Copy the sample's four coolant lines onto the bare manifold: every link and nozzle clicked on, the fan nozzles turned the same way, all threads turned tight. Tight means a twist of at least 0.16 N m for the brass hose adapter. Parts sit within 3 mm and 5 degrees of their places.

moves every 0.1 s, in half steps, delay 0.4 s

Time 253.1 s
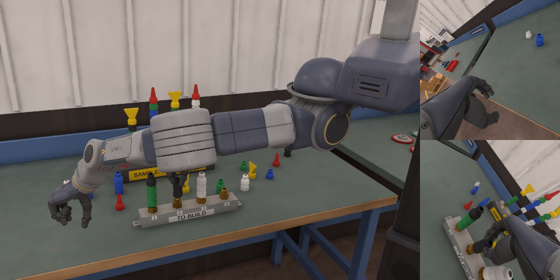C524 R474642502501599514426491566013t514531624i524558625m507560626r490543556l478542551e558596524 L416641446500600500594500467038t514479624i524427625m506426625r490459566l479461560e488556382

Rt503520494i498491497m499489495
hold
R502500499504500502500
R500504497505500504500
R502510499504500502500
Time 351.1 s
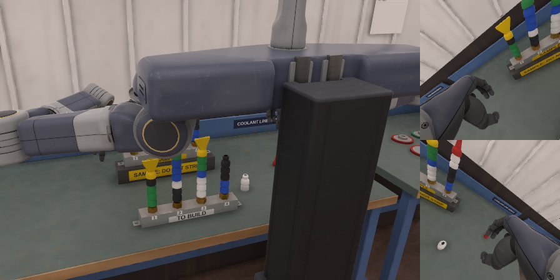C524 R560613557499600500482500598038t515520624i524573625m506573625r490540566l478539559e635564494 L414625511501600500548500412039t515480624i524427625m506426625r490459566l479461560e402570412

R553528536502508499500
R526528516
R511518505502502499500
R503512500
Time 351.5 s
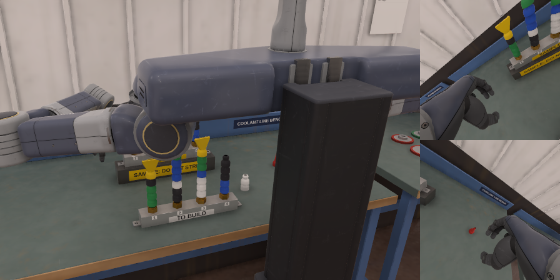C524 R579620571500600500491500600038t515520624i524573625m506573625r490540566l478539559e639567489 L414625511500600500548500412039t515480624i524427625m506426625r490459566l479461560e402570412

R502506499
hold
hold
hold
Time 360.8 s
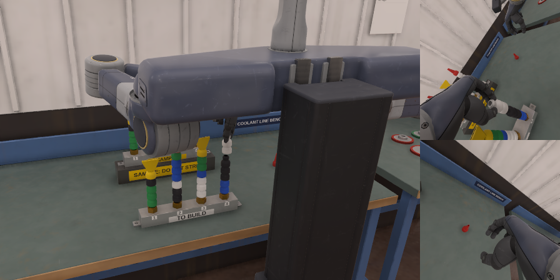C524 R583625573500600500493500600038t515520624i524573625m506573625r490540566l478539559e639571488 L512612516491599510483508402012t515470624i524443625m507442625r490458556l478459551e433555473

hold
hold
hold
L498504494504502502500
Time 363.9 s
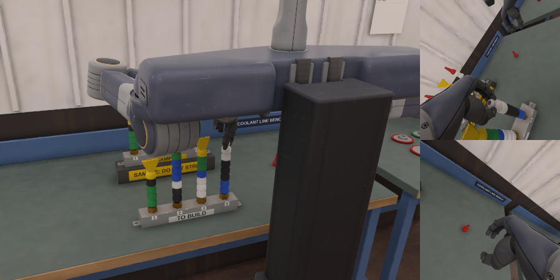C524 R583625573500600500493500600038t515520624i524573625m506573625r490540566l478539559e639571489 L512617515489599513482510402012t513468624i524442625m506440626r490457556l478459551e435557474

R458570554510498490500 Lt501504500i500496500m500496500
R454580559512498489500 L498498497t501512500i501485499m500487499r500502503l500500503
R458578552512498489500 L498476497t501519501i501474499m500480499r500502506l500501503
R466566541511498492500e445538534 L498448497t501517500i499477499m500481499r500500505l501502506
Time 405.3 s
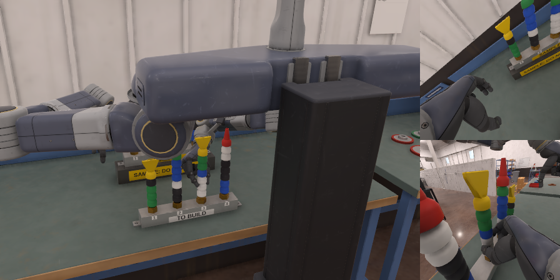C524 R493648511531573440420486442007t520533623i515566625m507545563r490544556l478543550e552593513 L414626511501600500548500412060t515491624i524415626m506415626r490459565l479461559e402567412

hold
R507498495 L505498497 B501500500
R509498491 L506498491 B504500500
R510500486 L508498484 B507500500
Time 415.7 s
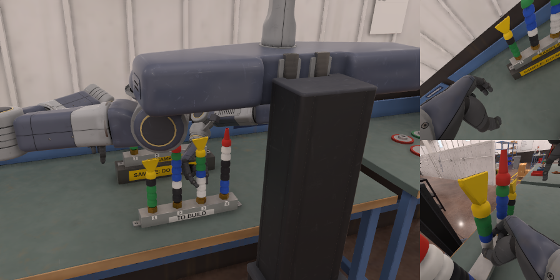C524 R491648510538576448419500441008t516529624i515563625m507544566r491540559l479540554e559592522 L414626511501600500548500412060t515491624i524415626m506415626r490459565l479461559e400568413

R506510501t505537482i508463480l500501499
R506514501t505538482i508462479r500501499
Rr500502499
hold
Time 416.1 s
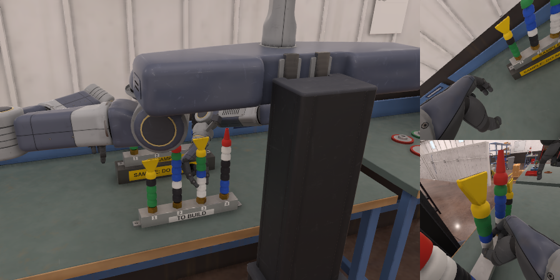C524 R492648510535576445415500447008t515530624i515563625m507544564r490541557l479541552e562593523 L415626511501600500548500412060t515491624i524415626m506415626r490459565l479461559e400568413

hold
R507516500
R508518501
R510520500
R510524500 L503498500
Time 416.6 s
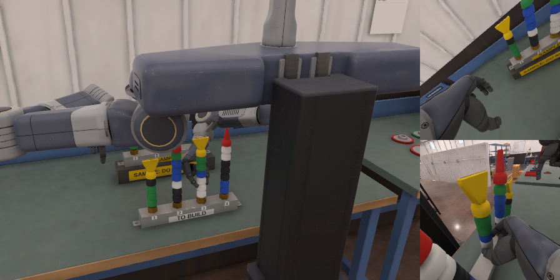C524 R492648510534576444415499447009t516530624i516563625m507545563r490543556l478542551e562594522 L415626511501600500548500412060t515491624i524415626m506415626r490459565l479461559e400568413

hold
R511526502
hold
hold
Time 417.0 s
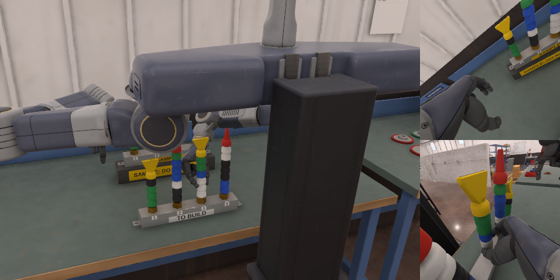C524 R492649510534576444415499447008t518530624i516563625m507545563r490543556l478542551e561594522 L415626511501600500548500412060t515491624i524415626m506415626r490459565l479461559e400568413

hold
R509516499
R509508499505500497500
R507504500
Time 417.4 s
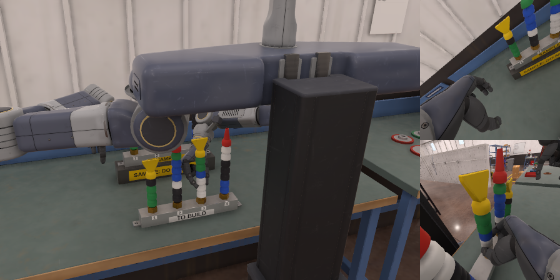C524 R492649510534576444415498447008t519531623i516564625m507545563r490543556l478542551e561594522 L415626511501600500548500412060t515491624i524415626m506415626r490459565l479461559e400568413

R506500498
R506498498
hold
hold
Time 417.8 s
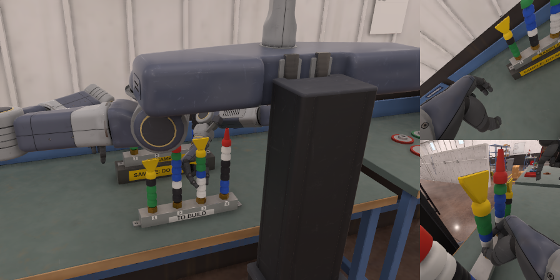C524 R492649510534576444415499447008t517531623i516564625m507545563r490543556l478542551e562594522 L415626511501600500548500412060t515491624i524415626m506415626r490459565l479461559e400568413

R506498501
R506496501
hold
R506494501
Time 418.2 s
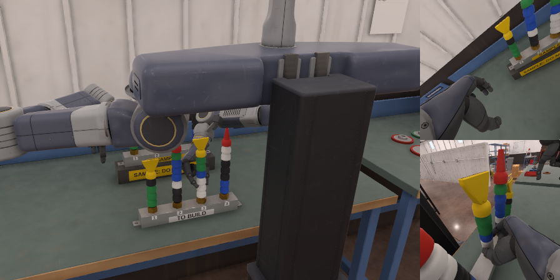C524 R492648510534576445415499447008t516531623i515564625m507545563r490543556l478542551e563594522 L415626511501600500548500412060t515491624i524415626m506415626r490459565l479461559e400568413

hold
hold
hold
Rt507537482 Lt500503501i499497500m499505498
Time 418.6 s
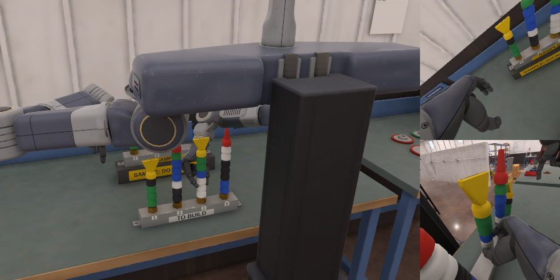C524 R492648510534576445415500447008t515531623i515564625m507545563r490543556l478542551e563594522 L414626511501600500548500412060t515491624i524415626m506415626r490459565l479461559e400568413

R503494500 Lt500509501i496490500m499519489
Lt500516500i494484499m499538468
Lt500518498i493483498m500534460
Li494489498m501520462
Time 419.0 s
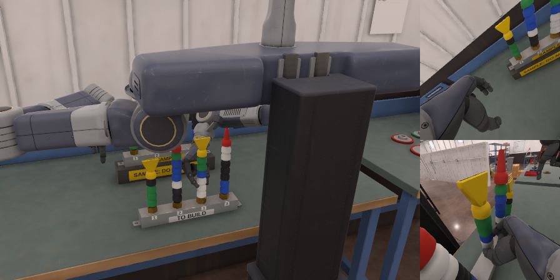C524 R492648510534576445415500447008t514531623i515564625m507545563r490543556l478542551e563594522 L414626511501600500548500412061t515491624i524415626m506416625r490459565l479461559e400568413

hold
hold
Rt508537482 Lm500500497
hold
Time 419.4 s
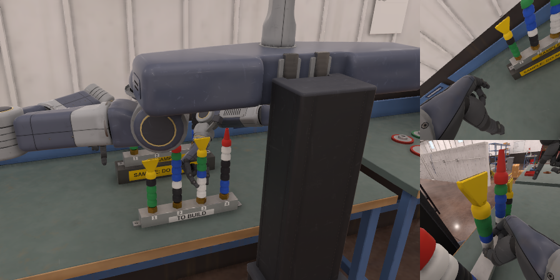C524 R492648510534576445415500447008t514531623i515564625m507545563r490543556l478542551e563594522 L415626511501600500548500412069t515510624i516395624m506455585r490459565l479461559e400568413

Lm500500499
hold
hold
Rt509537481i508462480
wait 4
R503498500t506524491i505475490 L511492492504502495500t500488502i500506502
R503500500t501504499i501495499 L525490483508506487500t500483502i500511502
Rt498499500i497501500 L543508467513510474500t500484501i500512501
Rt495498500i491502499 L561530452517514461500t500489500i500511500
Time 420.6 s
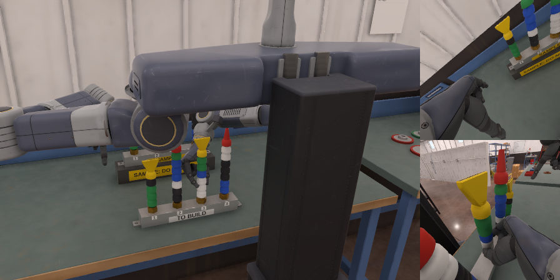C524 R492648510534576445415500447008t515531623i515564625m507545563r490543556l478542551e563594522 L414626511501600500548500412071t515512623i515395624m506456575r490459565l479461559e400568413

R504496502t498497500i498503500 L576548441521518451500t500490499i500510499e541568402
R495500511t500493500i499505500m500500502r500499501l500499501 L581558441522520445500t500487500i500511500
R486498522t500485500i499515499m500499506r500499502l500498504e464484501 L572558449520518449500t500493500i500512500
R481494533t500483500i498519499m500498507r500498506l500499503 L560554460516514457500t500496500i500506500
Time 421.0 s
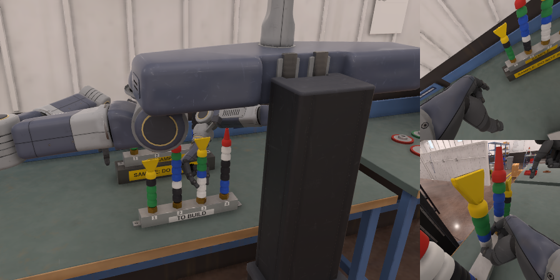C524 R492649510535576445415500447011t516529624i517566626m507545563r490543556l478542551e563594522 L422627507516598507543499410049t515496625i515407626m506456575r490459565l479461559e403575400

R479484537i499513500m499499507r500499504l501499506 L542546473509510471500t500498500i500505500
R481474535i500505500m499500506r500497504 L526534484504506485500i500504500
R493468525504506502500r500499505l501499504 L513518491t500502500i500501500
R508466514507514503500i500499500l500500502 L504506495t501495499i501506499m500500499
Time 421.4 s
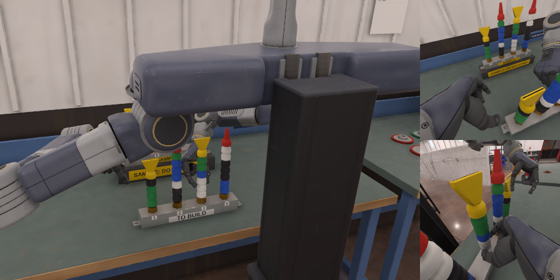C524 R490648514535576445415501447026t515519624i515576625m507544566r490542557l478540553e556591522 L439638495553583517530500405031t515484624i515420625m506456575r490459565l479461559e416591382

R523466523512530506500m500500501 Lt500499500i500501500
R533466533519546509500l500500501e629496519 Lt501493499i501507499
R540464540524560510500t500500501m500500501r500500501e649488510 Lt500501500i500499500
R542462546529568506500 Lm500500501
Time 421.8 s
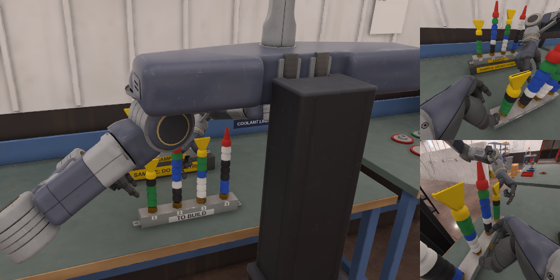C524 R486643521532577446414501450039t515509624i515585625m506543573r490540564l479539559e556588524 L443644492562576517527500404029t515484624i515423625m506456575r490459565l479461559e420597380

R542462546531572503500
R539464546530572498500 Li499498501
R537466545530570494500e581438487
R534470542529568492500e559430490 L503500500
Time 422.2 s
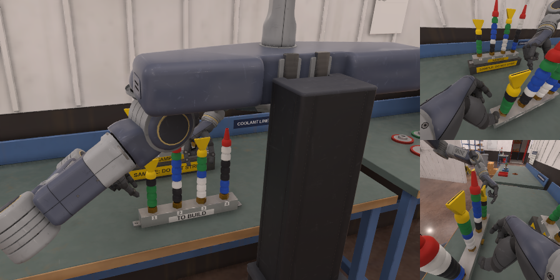C524 R493636529508587451401501486040t515509624i515584625m506543574r490540566l479539560e586585525 L444644492562577517527500404023t516480624i516427625m506456574r490459565l479461559e420597380

R532472541526568489500e531462493 L518508505
R531474544523568484500e507482500 L535518507
R528476544520564483500 L539516510
R525482539517556483500 L536512509
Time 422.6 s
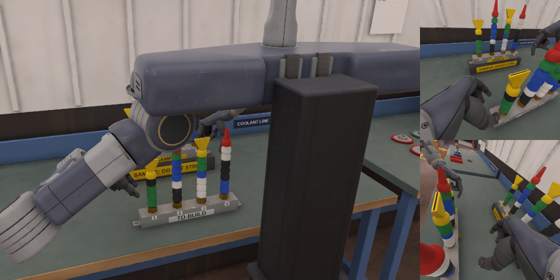C524 R501629541490596474408501539040t515509625i515584625m506543574r490540566l479539560e606573522 L444644492562577517527500404027t515482624i515424626m506456575r490459565l479461559e420597380

R517496527512540486500 L529506506
R508508514506524491500 L521500505
R506510505502512496500 L513498501
R504506502500506497500 L506500498
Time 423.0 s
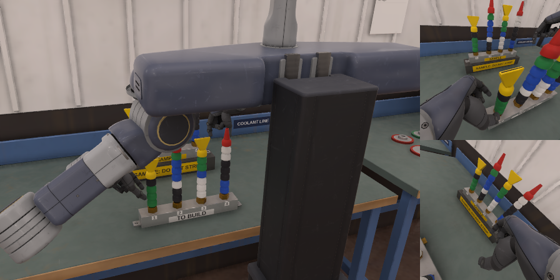C524 R507624551494600495437500578039t515509625i515584625m506543574r490540566l479539560e605568523 L450647494562577517527500404027t515482624i515424626m506456575r490459565l479461559e420598383

R504504499 L503500498
hold
L502498499
hold
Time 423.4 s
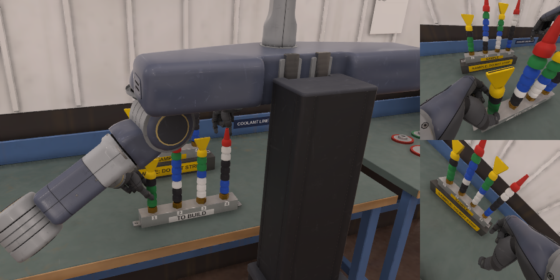C524 R509625554499600500451500587039t515509625i515584625m506543574r490540566l479539560e602568524 L454648495562577517527500404027t515482624i515424626m506456575r490459565l479461559e419599384

hold
hold
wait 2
R499498498
hold
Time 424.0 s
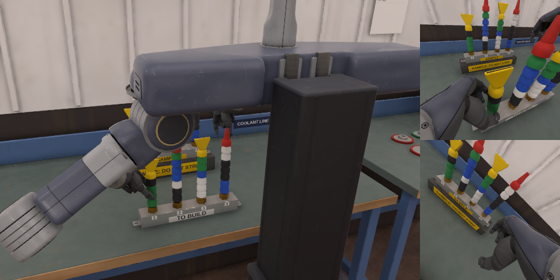C524 R510625554500600500451500587039t515509625i515584625m506543574r490540566l479539560e602569524 L454648495562577517527500404027t515482624i515424626m506456575r490459565l479461559e419599384

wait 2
L503498498t500496501i500506500
hold
Lt500495500i500507499
Lt500495500i500507500
Lt500495500i500506500
Lt500496500i500505500
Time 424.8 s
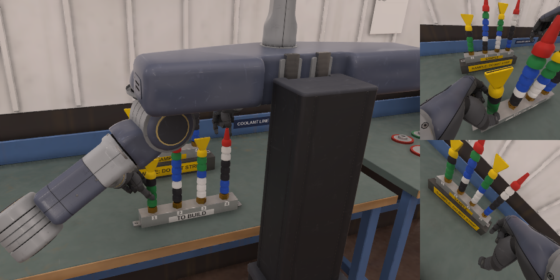C524 R509625554500600500451500587039t515509625i515584625m506543574r490540566l479539560e601569525 L455648495562577517527500404024t515480624i515427626m506456575r490459565l479461559e419599384

Lt500495500i501506500
Lt500499500i500503500
Lt501485496i502515495m500500498r500500499l500500499
L503500498502502499500t503472490i505527488m500500497r500500497l500500497
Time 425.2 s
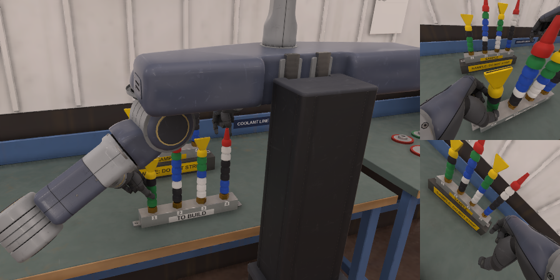C524 R509625554500600500451500587039t515509625i515584625m506543574r490540566l479539560e601569525 L455648495562577517527500404015t515475625i515434626m506456575r490459565l479461559e419599384

Lt504462483i507536481
L502498499500500500500m500500497r500500497l501499497
Lt505462483i508536481m500500497r499500497l501499498
Lm500500497l501499498
Lt505461482i508537480m500500497r500500497l500500498
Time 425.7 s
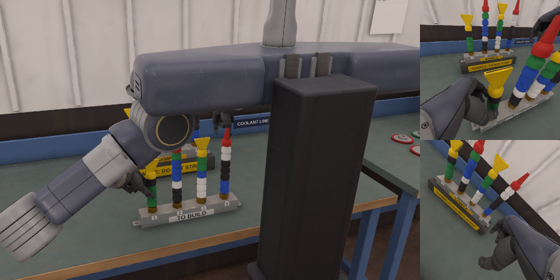C524 R509625554500600500451500587039t515509625i515584625m506543574r490540566l479539560e601569525 L455648495562576517526500403010t515472624i515437625m506456573r490459564l479461558e420599384

Lt505460481i508538479m500500497l500500498
Lm500500497r500499497l500500498
Lm500500497l500499498
Lm500500497r500499498
L502496499
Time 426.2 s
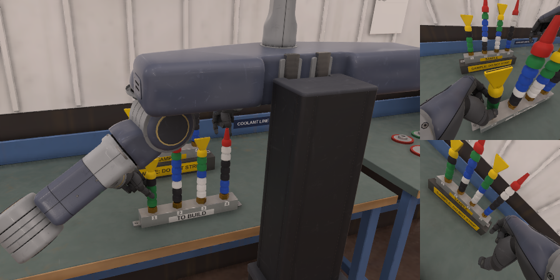C524 R509625554500600500451500587039t515509625i515584625m506543574r490540566l479539560e601569524 L455648495562576517526500404010t515471624i515438625m506456568r490459559l479460554e420599384

Lm500499498r500499499l500499499
L502494499
hold
hold
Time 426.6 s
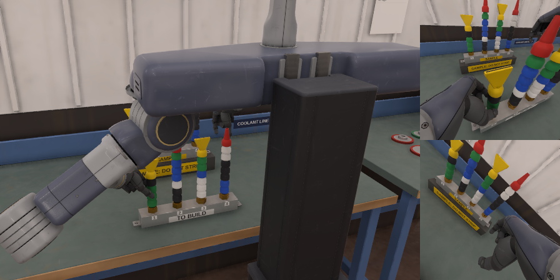C524 R509625554500600500451500587039t515509625i515584625m506543574r490540566l479539560e601569524 L455648495562576517526500404010t515471624i515438625m507456564r490458557l478459552e420599384

L502498499t503479493i504521492
L502502499t501500500i500501500
Lt500501500i500498500
Lt499502500i499497500
L498502497t500503500i500497500
L489500495t500507500i500492500m500500502r500501502l500501501
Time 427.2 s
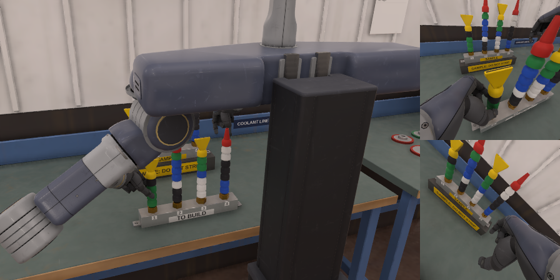C524 R509625554500600500451500587039t515509625i515584625m506543574r490540566l479539560e601568524 L455648495562576518527501404011t515472624i516437625m507455563r490458556l478458551e420599384

L476496490t500510500i500489500m500502506r500501504l501502505e497490495
L466492487t500506500i500492500m500502508l500501503e497488492
L461484486m500501508r500501507l501502505e500488490
L460476489r500501505l500501504
